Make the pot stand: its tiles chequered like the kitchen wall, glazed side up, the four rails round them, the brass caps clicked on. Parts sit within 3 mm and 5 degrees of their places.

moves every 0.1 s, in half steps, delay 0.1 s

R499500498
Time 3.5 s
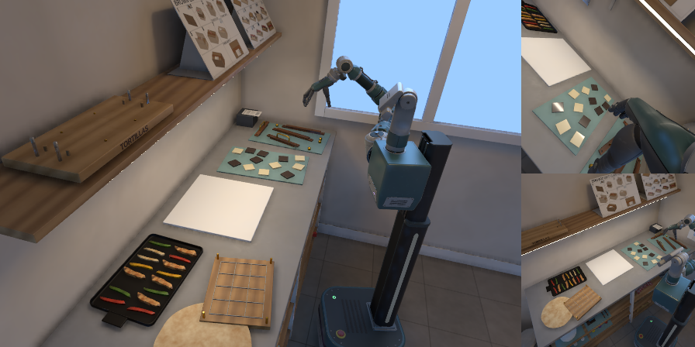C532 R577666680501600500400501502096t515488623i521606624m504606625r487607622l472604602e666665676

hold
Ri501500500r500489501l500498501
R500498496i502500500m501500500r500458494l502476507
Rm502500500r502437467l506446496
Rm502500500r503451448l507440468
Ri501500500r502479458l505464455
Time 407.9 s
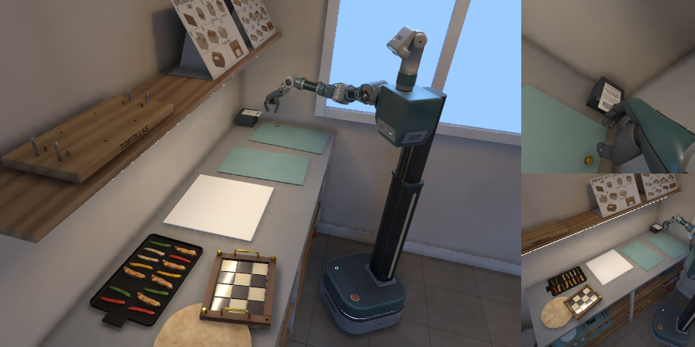C532 R526718785500600500409500542032t515523625i524570625m507570625r490541566l479539560e619671734

R515520501500502500500
R520528501500510500500
R520526501500518500500
R520526503500526500500
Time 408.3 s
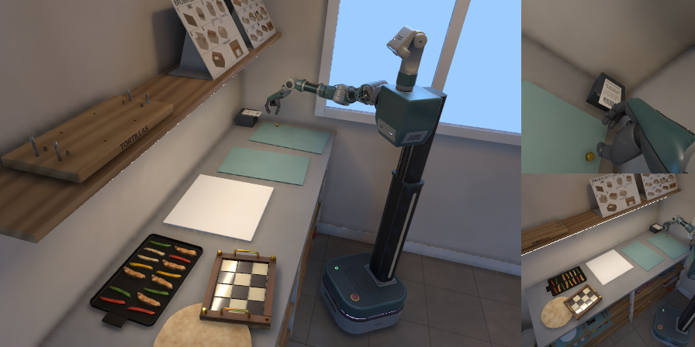C532 R528722787500600500411500545032t515523625i524570625m507570625r490541566l479539560e621673733

R518528504500534500500
R518528502500534500500
R518526502500530500500
R515522501500526500500
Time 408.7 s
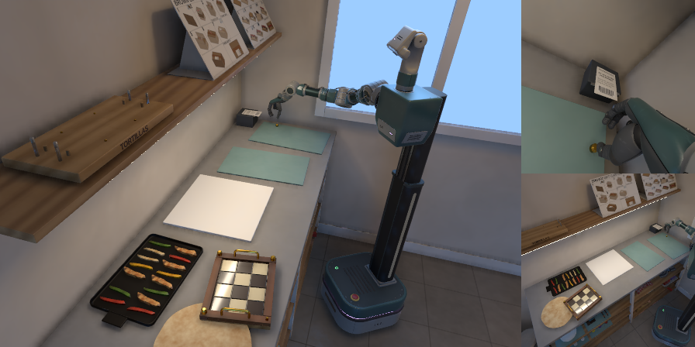C532 R531728788500600500423500563032t515523625i524570625m507570625r490541566l479539560e624677733

R513518501500522500500
R511514500500518500500
R511514500500514500500
R511512500
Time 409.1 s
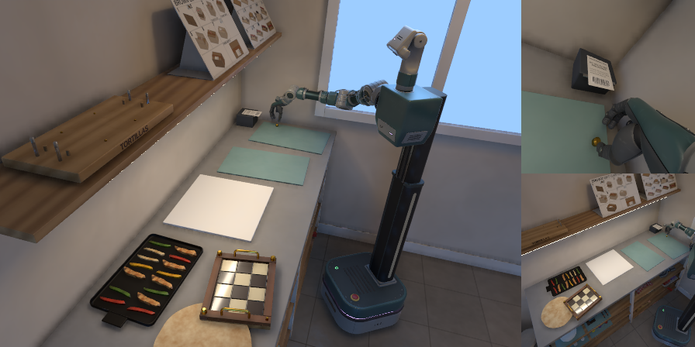C532 R533733789500600500433500575032t515523625i524570625m507570625r490541566l479539560e624679731

R511512500
R511510500502500499500
R508506499
R506502498
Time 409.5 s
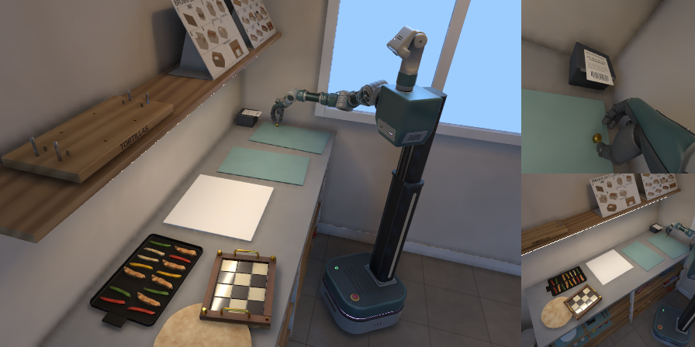C532 R535736789500600500437500578032t515523625i524570625m507570625r490541566l479539560e625680731

hold
R503500497
hold
hold
hold
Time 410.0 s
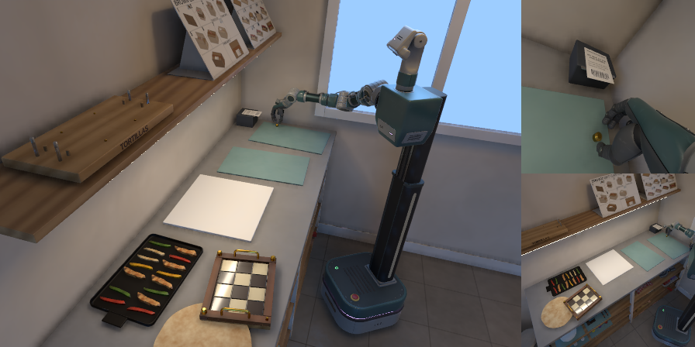C532 R536737790500600500437500578032t515523625i524570625m507570625r490541566l479539560e625681731

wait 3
R503508497
R502520495
R502526495
R500524496
R502518495
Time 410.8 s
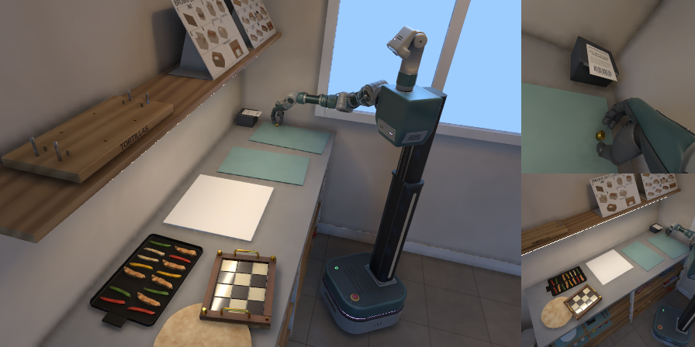C532 R536741789500600500437500578032t515523625i524570625m507570625r490541566l479539560e624682730

R503510497
R503504497
hold
hold
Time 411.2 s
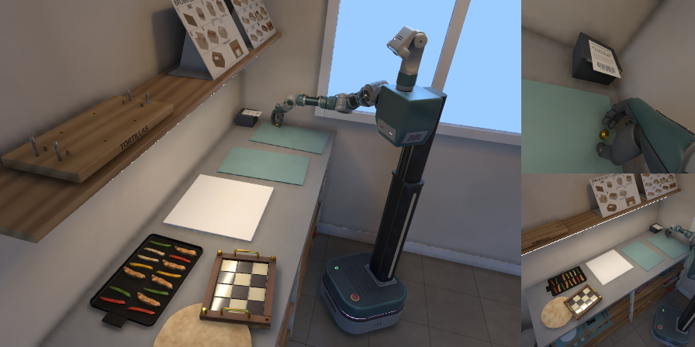C532 R535743789500600500437500578032t515523625i524570625m507570625r490541566l479539560e623683729

R504500499t500503500i500497500m500497500
Rt500506500i500495500m500495500
Ri500495500m500495500
Rt500506500i499495500m500495500
Rt500506500i499495500m500495500
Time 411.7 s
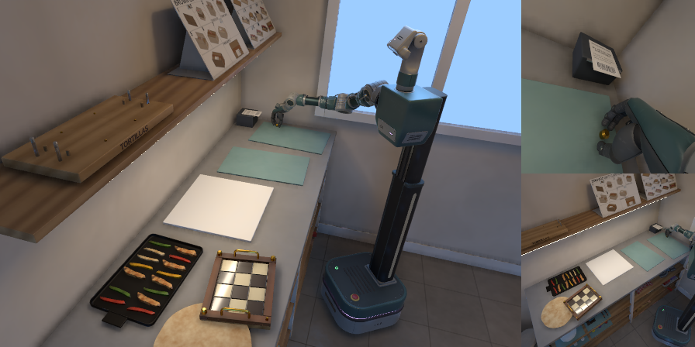C532 R535743789500600500437500578024t515526625i524566625m507566625r490541566l479539560e623683729

Rt500506500i500495500m500495500
R502500499t500507499i500495500m500495500
Rt500507499i500495500m500495500
Rt500502499i500494500m500499500
